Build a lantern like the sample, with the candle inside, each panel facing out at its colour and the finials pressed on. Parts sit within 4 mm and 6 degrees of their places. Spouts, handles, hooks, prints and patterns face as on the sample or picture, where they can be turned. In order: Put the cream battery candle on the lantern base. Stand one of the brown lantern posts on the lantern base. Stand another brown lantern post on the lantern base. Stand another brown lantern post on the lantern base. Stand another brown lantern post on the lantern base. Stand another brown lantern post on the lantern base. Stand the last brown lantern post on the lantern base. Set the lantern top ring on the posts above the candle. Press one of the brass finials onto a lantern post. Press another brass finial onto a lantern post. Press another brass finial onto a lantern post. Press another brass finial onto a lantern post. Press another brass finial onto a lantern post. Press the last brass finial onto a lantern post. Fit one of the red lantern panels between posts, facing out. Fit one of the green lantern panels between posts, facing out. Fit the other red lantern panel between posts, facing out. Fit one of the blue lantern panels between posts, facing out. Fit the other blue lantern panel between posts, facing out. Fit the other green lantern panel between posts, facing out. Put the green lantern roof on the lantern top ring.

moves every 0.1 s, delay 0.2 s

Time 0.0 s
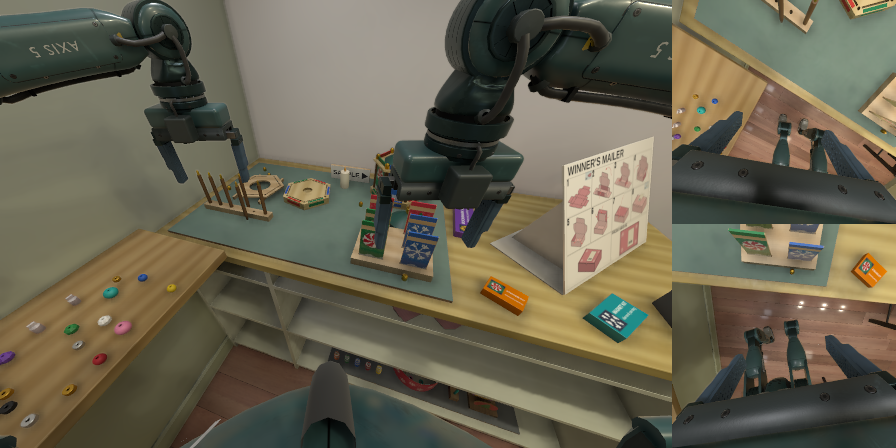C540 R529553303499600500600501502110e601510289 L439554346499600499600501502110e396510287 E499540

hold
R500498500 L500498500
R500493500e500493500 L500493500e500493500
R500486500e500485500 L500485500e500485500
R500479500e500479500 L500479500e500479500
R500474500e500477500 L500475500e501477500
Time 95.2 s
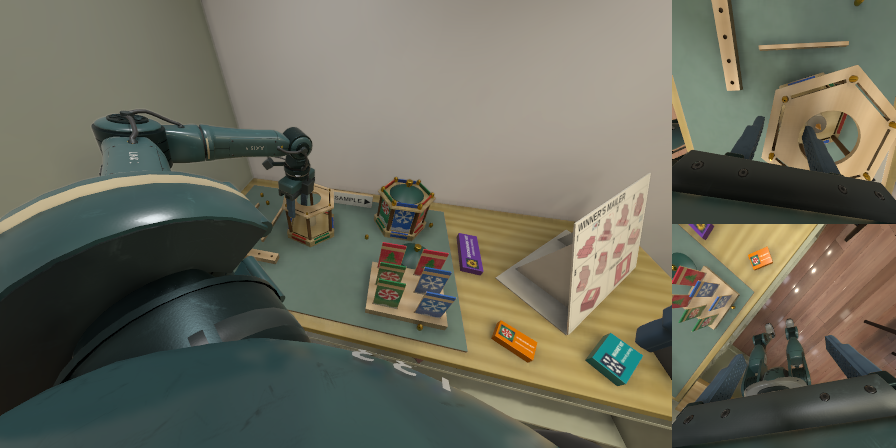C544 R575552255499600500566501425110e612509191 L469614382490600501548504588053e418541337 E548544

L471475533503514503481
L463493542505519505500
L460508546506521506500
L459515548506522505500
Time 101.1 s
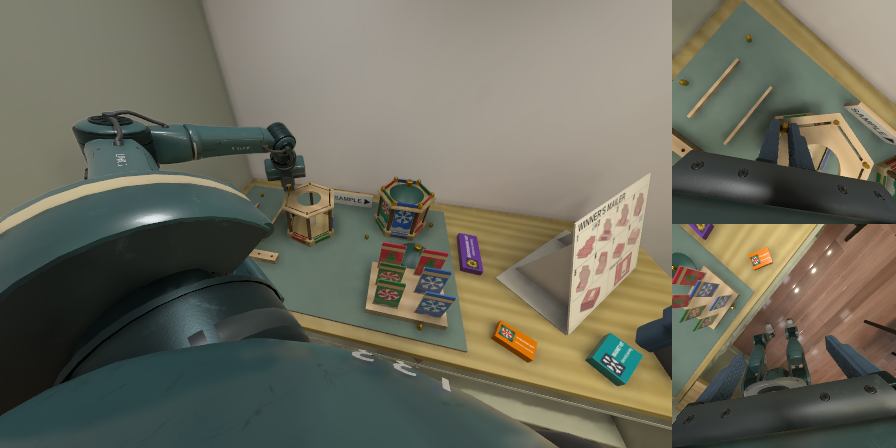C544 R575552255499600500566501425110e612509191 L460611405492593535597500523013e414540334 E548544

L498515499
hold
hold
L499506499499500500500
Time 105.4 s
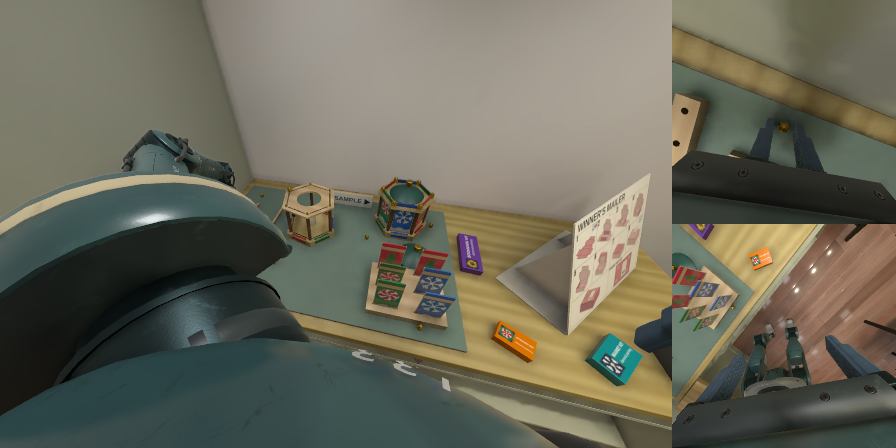C544 R575552255499600500566501425110e612509191 L397645401480598501508501600027e423550340 E548544

L500500500500500499473
hold
hold
hold
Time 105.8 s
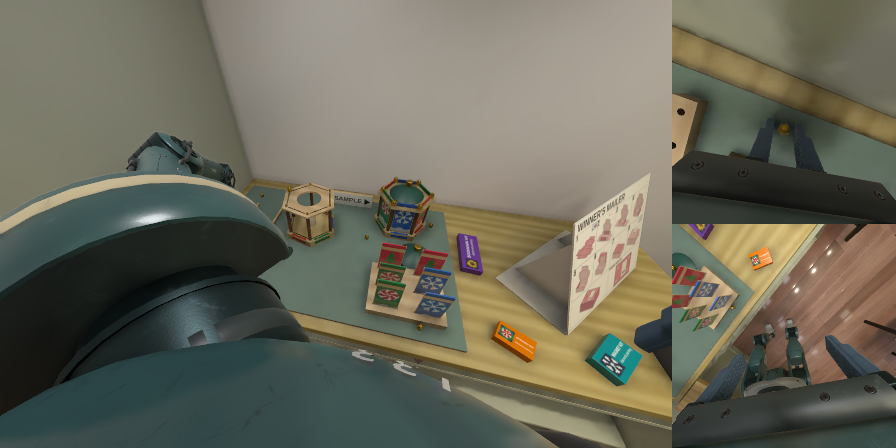C544 R575552255499600500566501425110e612509191 L397646401480598501508501600023e424550340 E548544

hold
hold
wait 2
L501489500
L503477501
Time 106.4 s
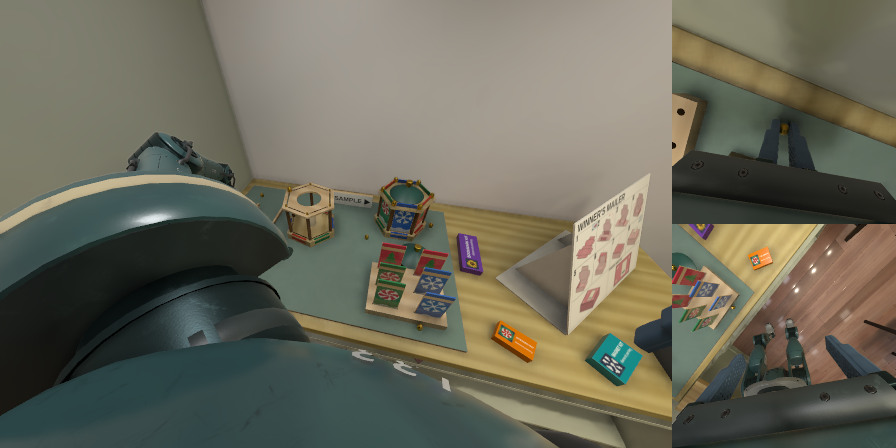C544 R575552255499600500566501425110e612509191 L397646401480598501508501600013e424550340 E548544

L512464502
L523458503
L534458506
L541463508
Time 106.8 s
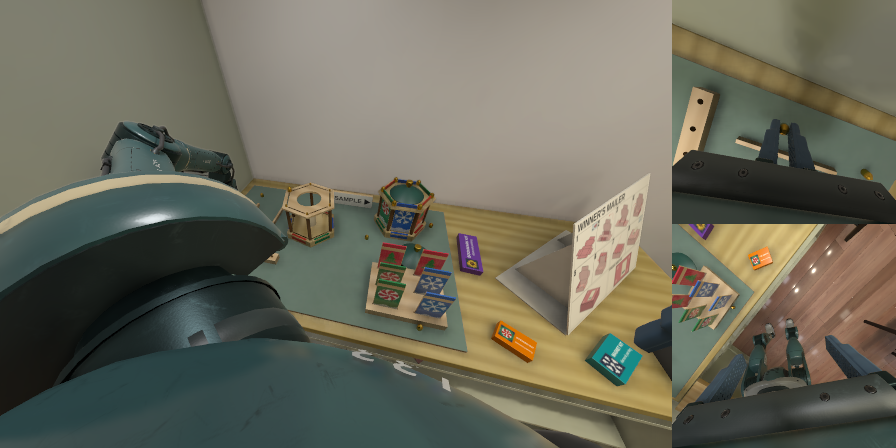C544 R575552255499600500566501425110e612509191 L401635402481598501508500600013e419545337 E548544

L547469509
L550473508
L553475509
L552475509
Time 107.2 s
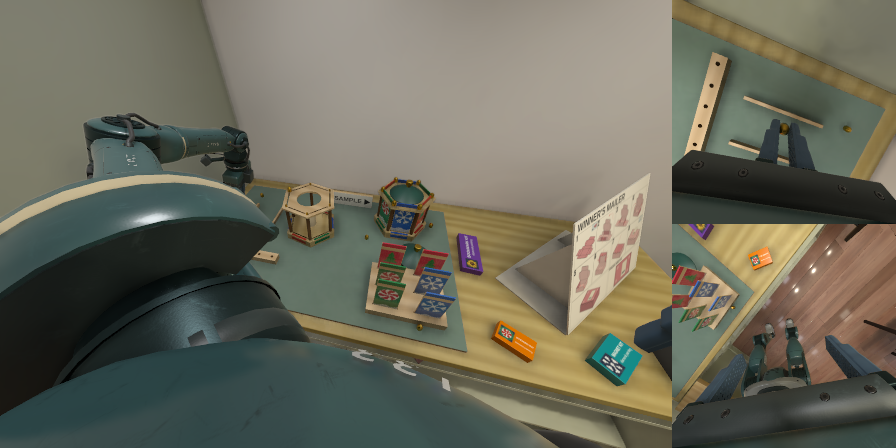C544 R575552255499600500566501425110e612509191 L419620405480598501508500600013e415541335 E548544

L552475509
L552475508
L552476509
L551477509
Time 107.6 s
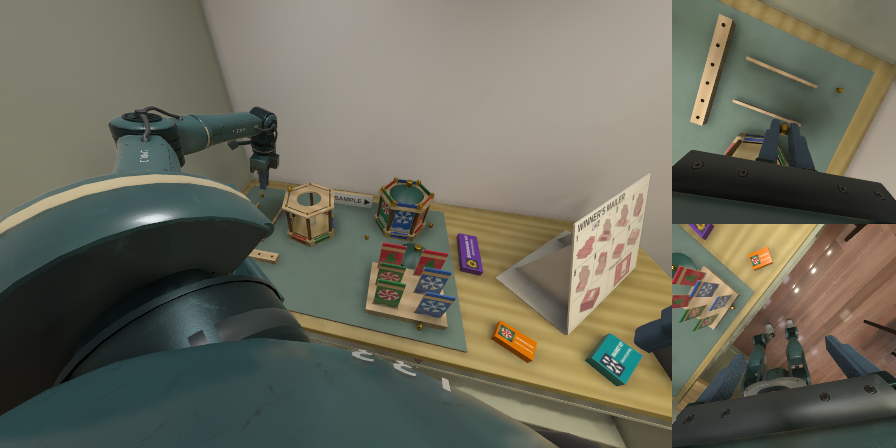C544 R575552255499600500566501425110e612509191 L441608409480598501509500600013e422541340 E548544

Re500501500 L553479509500499499500e535493517
L553484508
L547499508
L537517506
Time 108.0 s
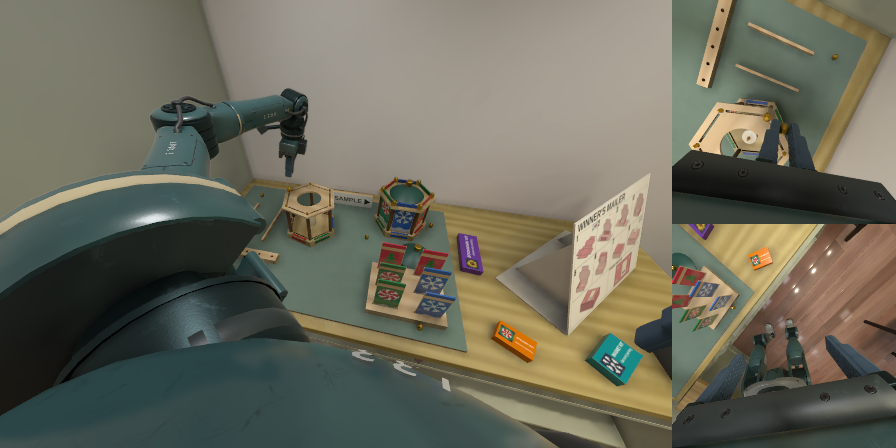C544 R575552255499600500566501425110e612509191 L463599413480598501508500600013e435540347 E548544

L521525504
L508522501
L500512500
hold
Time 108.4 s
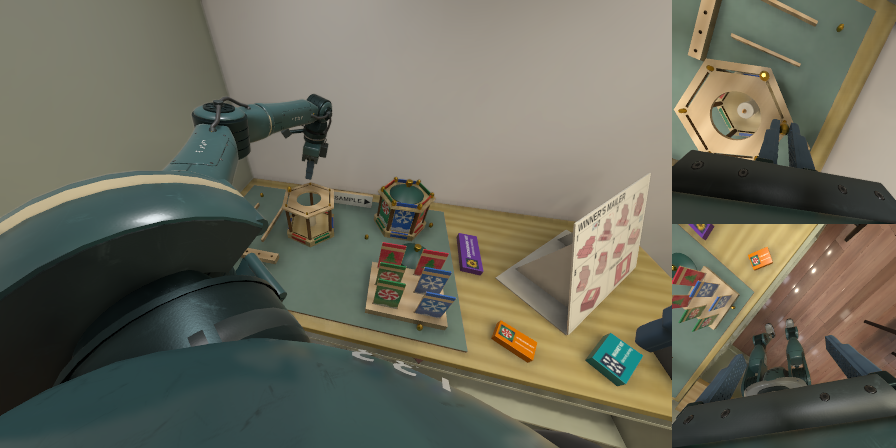C544 R575552255499600500566501425110e612509191 L476605415480598501508500600013e448541351 E548544

hold
hold
L500502501
L501504502
L501507502
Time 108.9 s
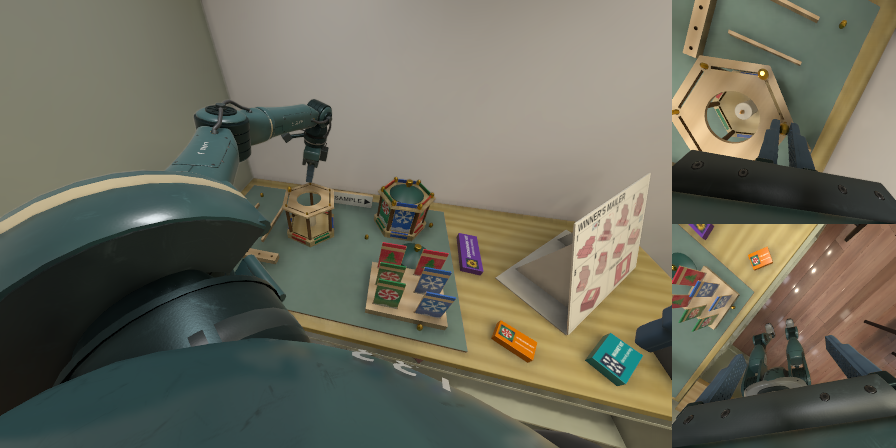C544 R575552255499600500566501425110e612509191 L476607415480598501508500600013e448542351 E548544

L500508501
L500505500
hold
hold
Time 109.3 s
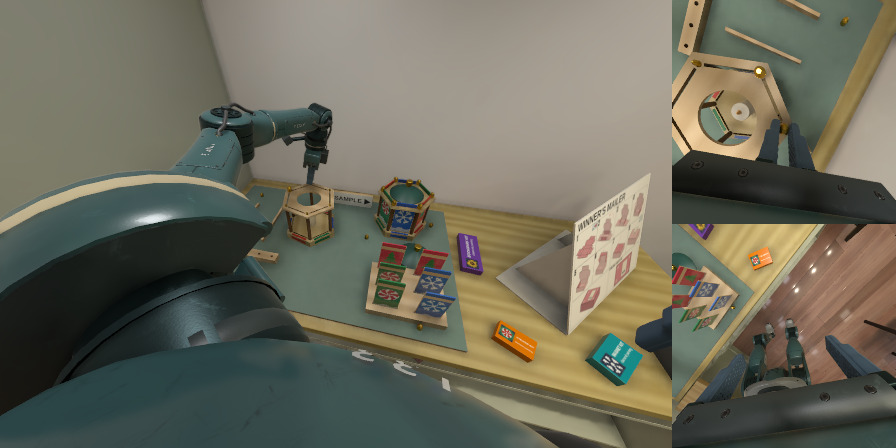C544 R575552255499600500566501425110e612509191 L476610416480598501508500600013e450543351 E548544

L500504500
L499508500499500500500
L499511500
L499512500
L499513500
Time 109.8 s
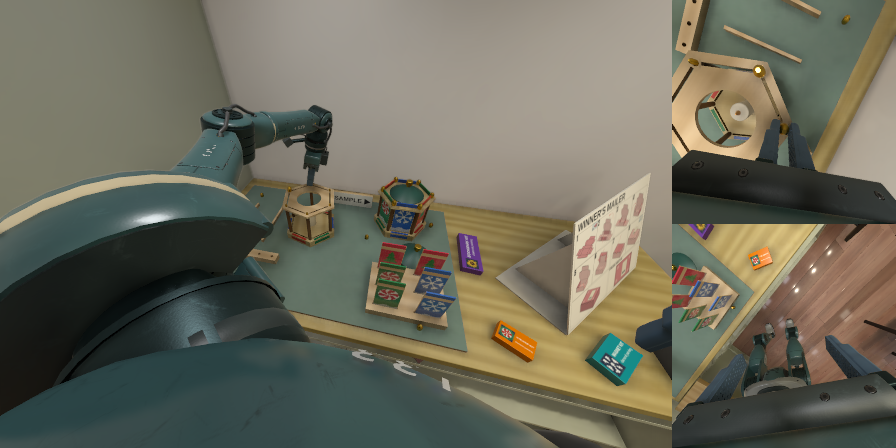C544 R575552255499600501566501425110e612509191 L476610416481598501508500600013e450544351 E548544

hold
hold
hold
L499504500
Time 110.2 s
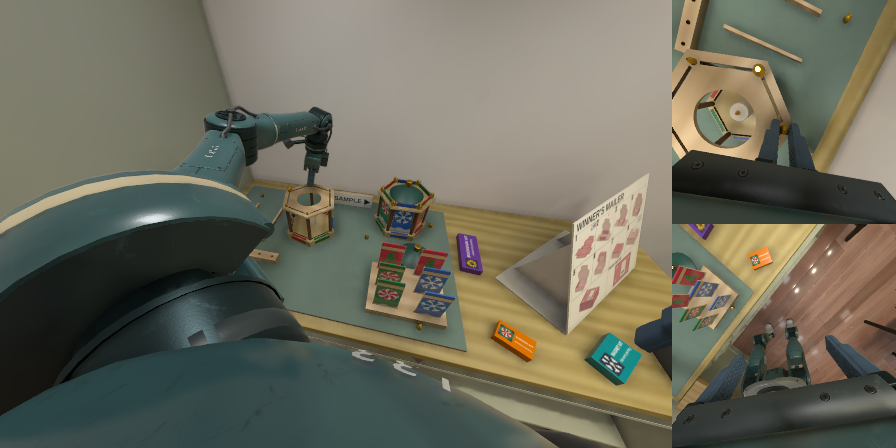C544 R575552256499600501566501425110e612509192 L476611416481598501508500600014e451544352 E548544

L500499500500500500500
L500498500
hold
hold
hold
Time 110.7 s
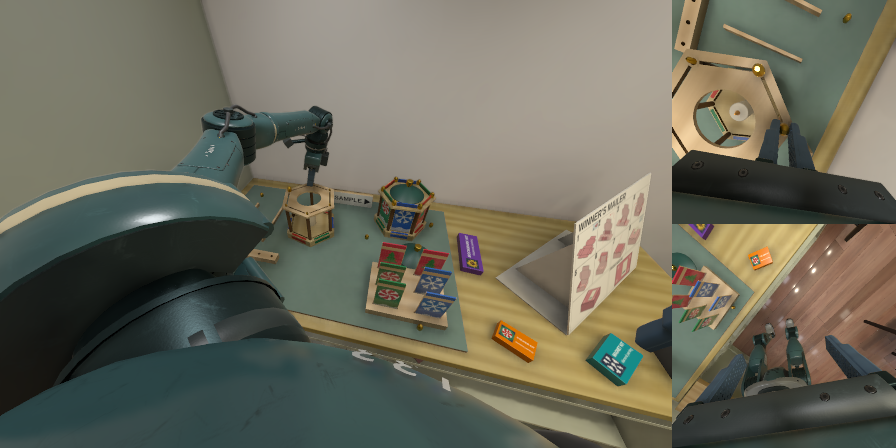C544 R575552255499600500566501425110e612509191 L476611415481598501508500600013e450544351 E548544

hold
L500499500500500500512
hold
hold
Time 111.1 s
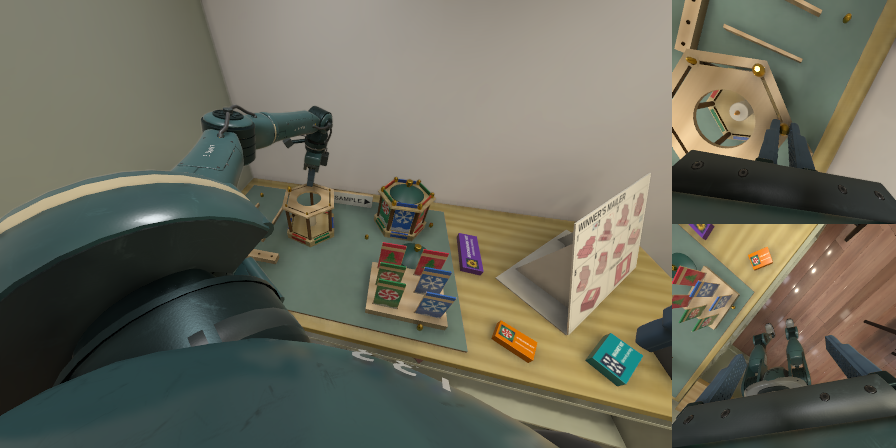C544 R575552255499600500566501425110e612509191 L476611416481598501508500600014e450544351 E548544

hold
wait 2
L500495500
L500484500
L494478502500496498509
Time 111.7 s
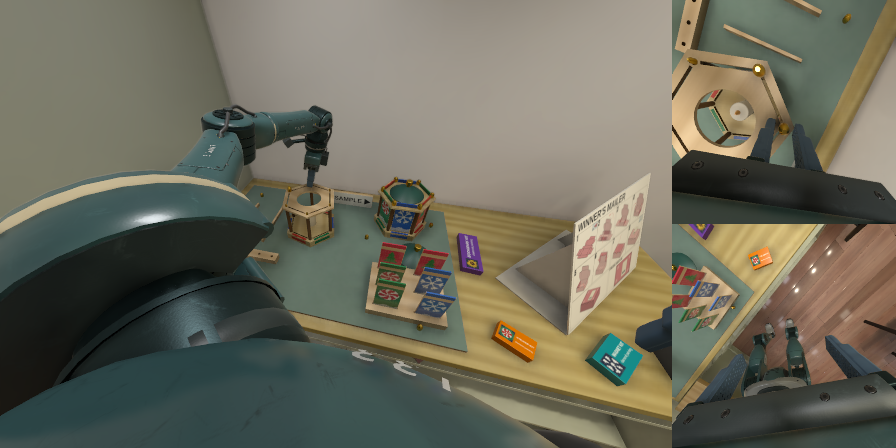C544 R575552255499600500566501425110e612509191 L476611416481598501508500600025e450544351 E548544

L480483508500487492500
L469494514501478487500
L467506516503471483500
L470514516505467481500
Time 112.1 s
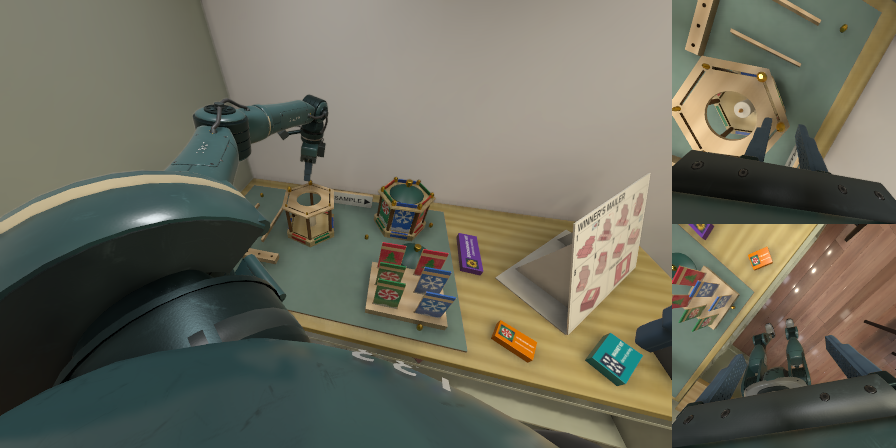C544 R575552255499600500566501425110e612509191 L473604417486599500500500600034e447541351 E548544

L471516516507466482500
L471516517510466483500
L471516518512467484500
L469516519514467485500
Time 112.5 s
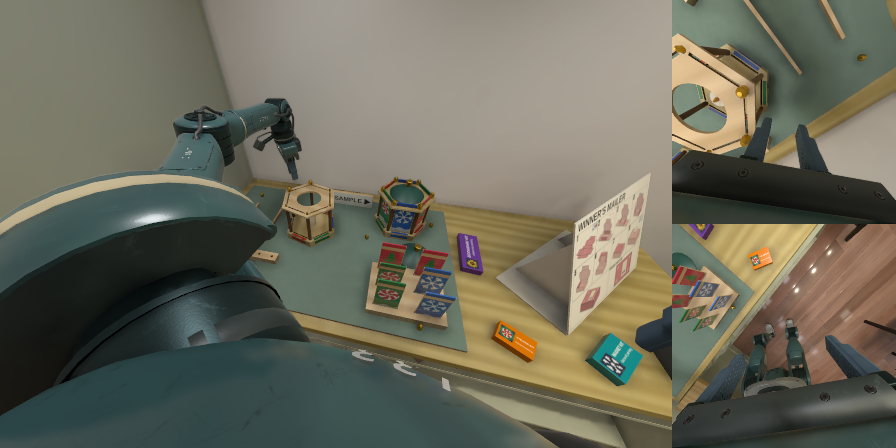C544 R575552255499600500566501425110e612509191 L458609425513599508449500586034e435545347 E548544

L469516520516467487500
L467515520518466489500
L466515520519466491500
L468513517518469494500
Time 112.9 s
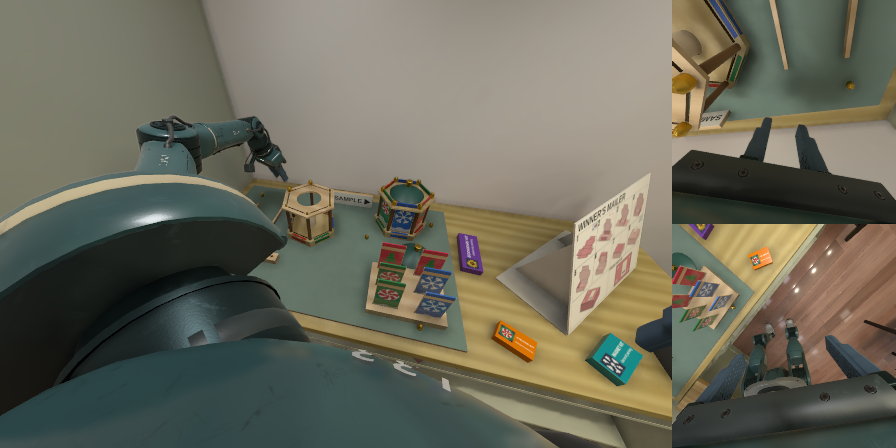C544 R575552255499600500566501425110e612509191 L447615432523592533418500557034e426545342 E548544

L476511513514476497500
L483508510511482499500
L485507509510484499500
L484508508510485499500
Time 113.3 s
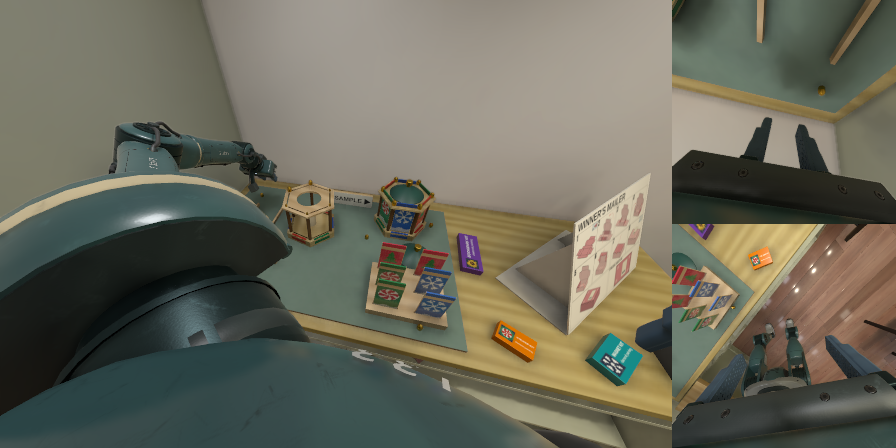C544 R575552255499600500566501425110e612509191 L434621438509578561401499516034e420545338 E548544

L482512508509485500500
L480517509509484500500
L477520509509484501500
L481521506507488501500
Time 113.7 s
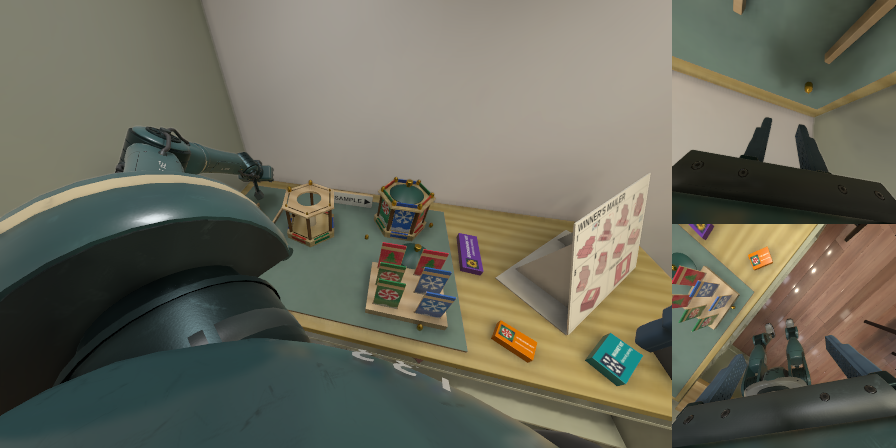C544 R575552255499600500566501425110e612509191 L427625442495569572400499494034e422547340 E548544

L488522503504494500500
L495518501
L498508500500499500500
hold
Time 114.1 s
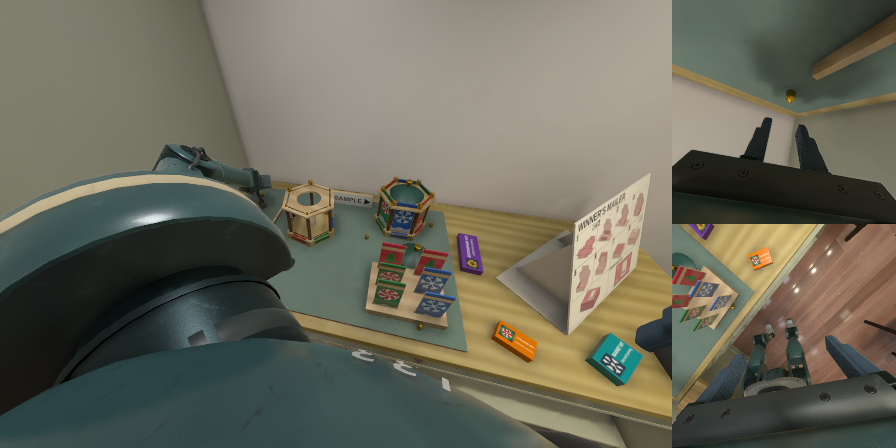C544 R575552255499600500566501425110e612509191 L420634445482562577403500477034e429557342 E548544

hold
L500501500500500500493
L501508500
L501516500500500499500
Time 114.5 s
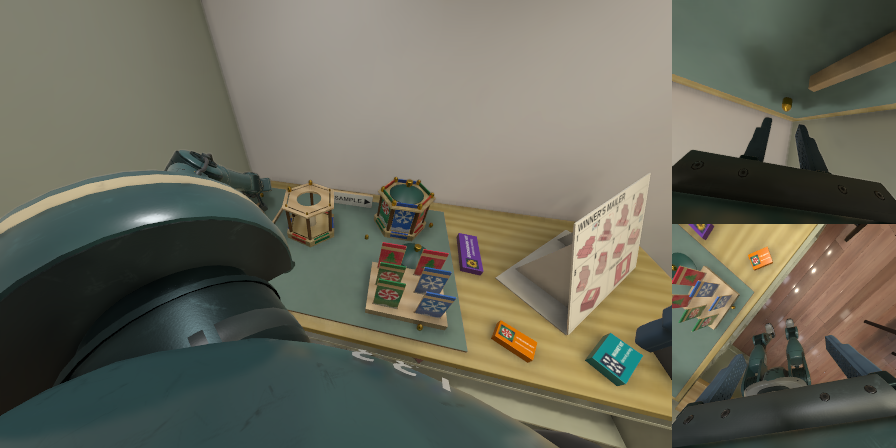C544 R575552255499600500566501425110e612509191 L419636445482562577403500477034e430559342 E548544

L501518500
L500514500
L500508500
hold
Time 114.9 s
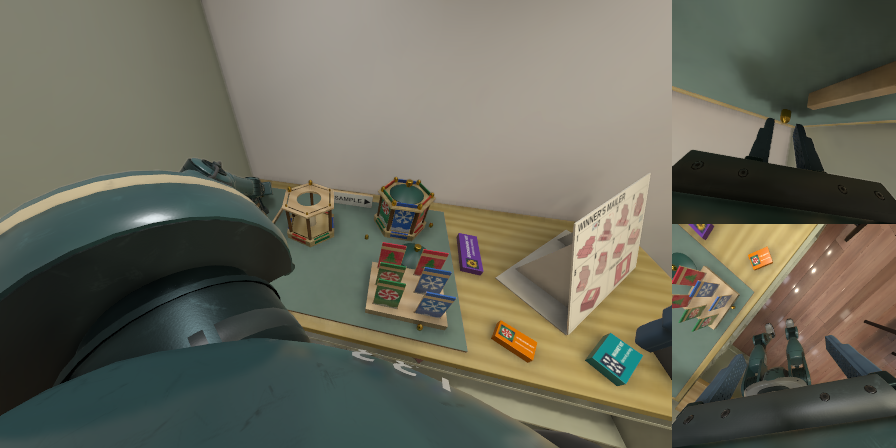C544 R575552255499600500566501425110e612509191 L419641445482562577403501477027e434564342 E548544

hold
L500500500500500500473
hold
hold
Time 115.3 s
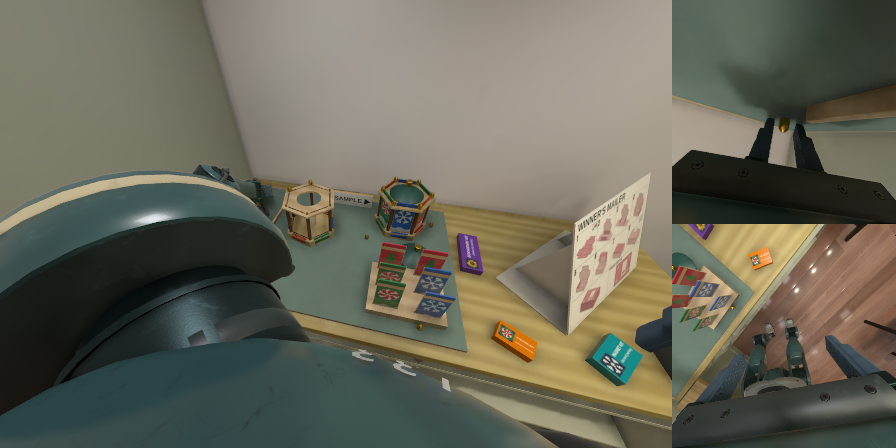C544 R575552255499600500566501425110e612509191 L420643445482562577403501477027e436566342 E548544

hold
hold
hold
hold
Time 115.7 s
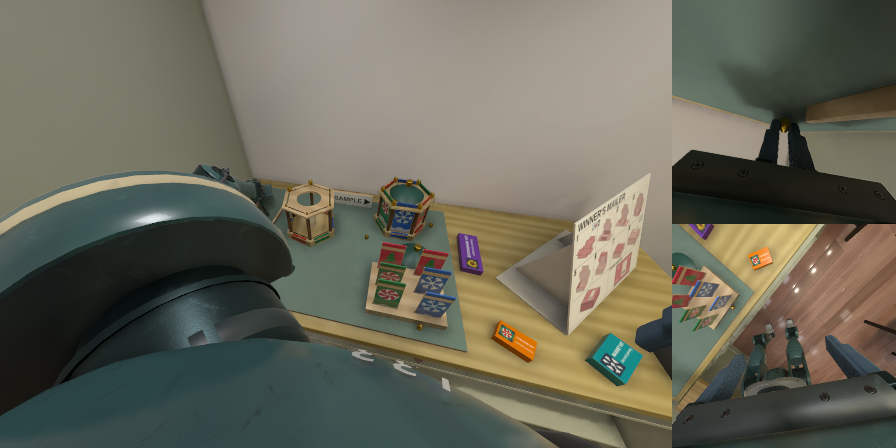C544 R575552255499600500566501425110e612509191 L420643445482562577403501477013e436566342 E548544

hold
L500488500
L501474500500502500500
L505458496500506500500
L510450490500512500500
L515448480500516500500
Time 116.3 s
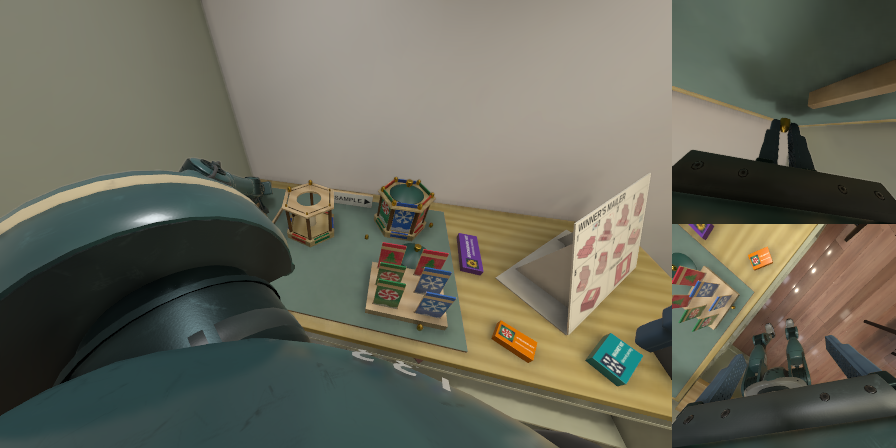C544 R575552255499600500566501425110e612509191 L419638445483562577403500478013e431561342 E548544

L521452469500519500500
L527460460500521500500
L529469454500521500500e467468465
L531475450500521500500e469479462
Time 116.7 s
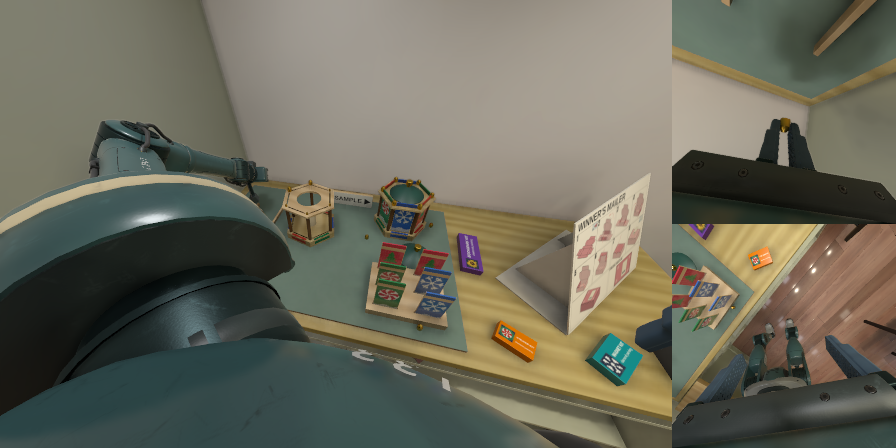C544 R575552255499600500566501425110e612509191 L427616434501562579400500502013e410536330 E548544

L531478447500521500500e472483460
L531480445500521500500e478483463
L531481445499521500500e482482464
L530487447499517499500e485488467
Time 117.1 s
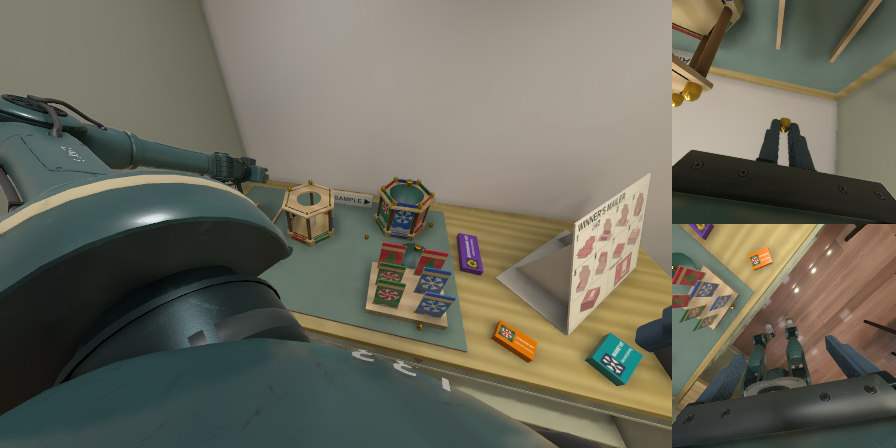C544 R575552255499600500566501425110e612509191 L438606416521561576404500527013e401529318 E548544

L527495450500513499500e486500469
L518507466500508500500e489512479
L508517484
L503516496
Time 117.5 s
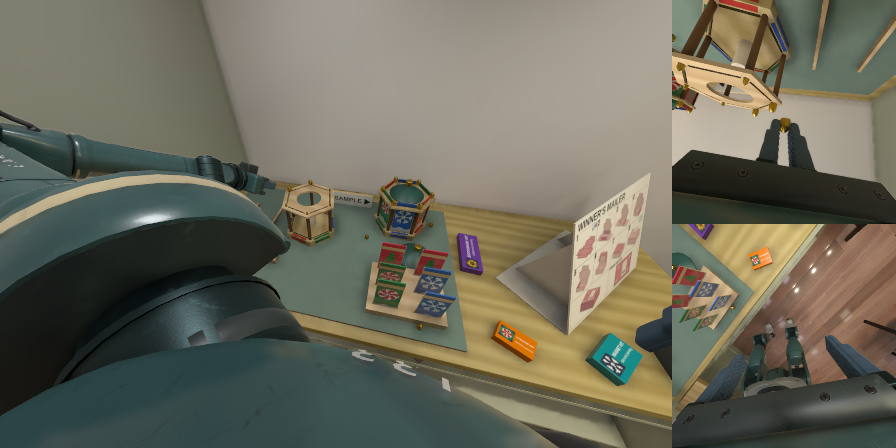C544 R575552255499600500566501425110e612509191 L450600393540561569413500550013e393526304 E548544

L501508499
hold
hold
L509495497
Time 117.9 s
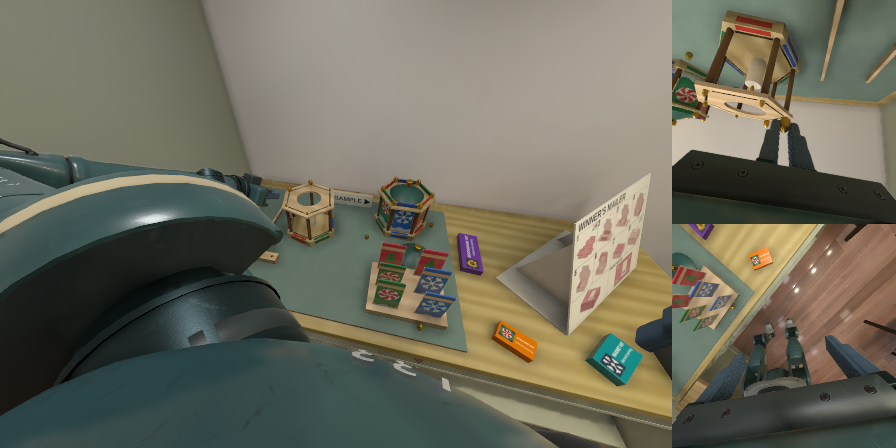C544 R575552255499600500566501425110e612509191 L453605389542561567415501552013e392532301 E548544

L519492493499500499500
L521499492
L517508493
L510508497
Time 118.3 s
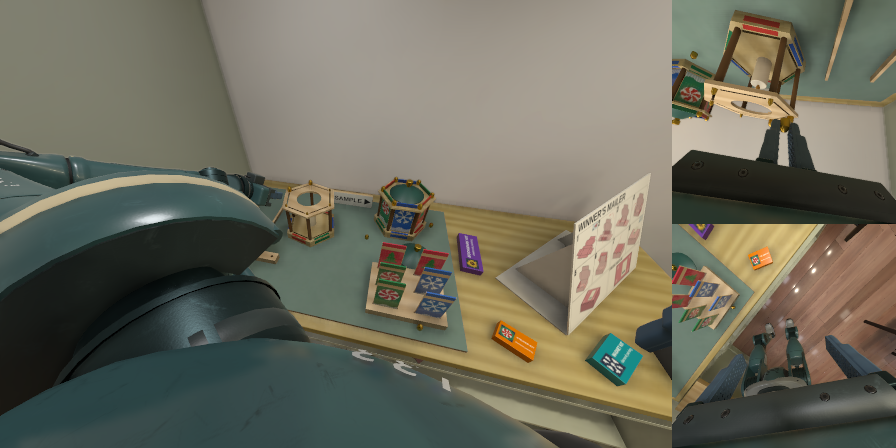C544 R575552255499600500566501425110e612509191 L457603387542561567415501552013e392532301 E548544

L504503499
hold
hold
L500503500499500500500
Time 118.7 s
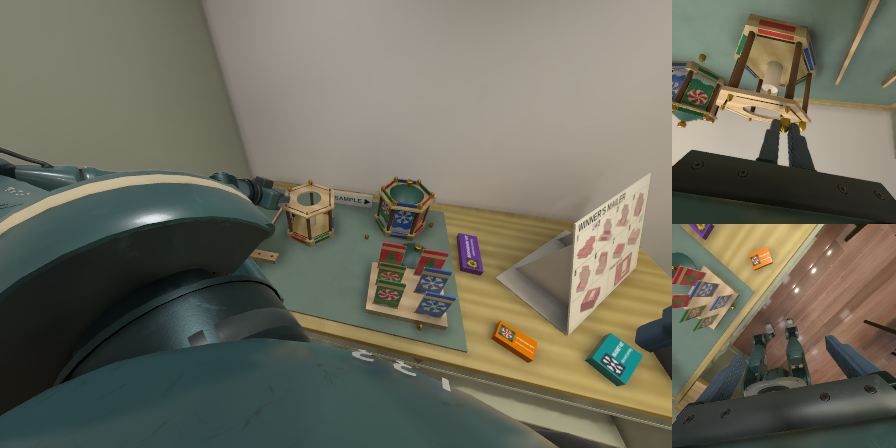C544 R575552255499600500566501425110e612509191 L461606385542561567415502552013e392537302 E548544

L500506500e500505501
L500508500e499509500
L500507500e500510498
L499505500e500507499
